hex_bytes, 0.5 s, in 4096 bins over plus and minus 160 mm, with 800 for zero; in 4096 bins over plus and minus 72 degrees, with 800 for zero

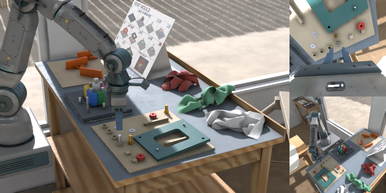R -86 735 1340, -1 100 0, 8 1 -100, 28. Base. Camera 1674, 0 43 90, 100 0 0

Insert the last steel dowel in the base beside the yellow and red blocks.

803807842800800800BFD800800800
